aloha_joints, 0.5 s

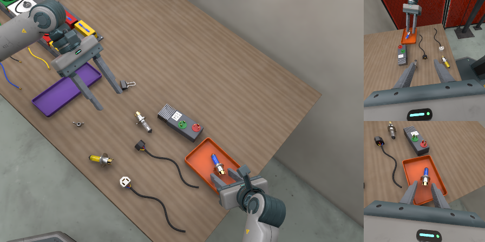R joints 28 51 -23 93 -102 70 -36, 661 -371 25, 39 48 -79, 78 -63 0, 47. L joints 53 24 -39 94 -92 89 -44, 619 16 166, -9 -71 -70, -99 13 0, 65. Torso joints 751. Camera 269 -357 973, 45 18 -88, 53 -84 10
[0.929, 0.414, -0.686, 1.641, -1.606, 1.547, -0.760, 0.51, 0.489, 0.886, -0.395, 1.619, -1.787, 1.214, -0.633, 0.37, 0.751]

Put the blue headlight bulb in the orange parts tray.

[0.928, 0.414, -0.686, 1.641, -1.606, 1.547, -0.760, 0.51, 0.533, 0.947, -0.369, 1.690, -1.735, 1.282, -0.569, 0.37, 0.751]
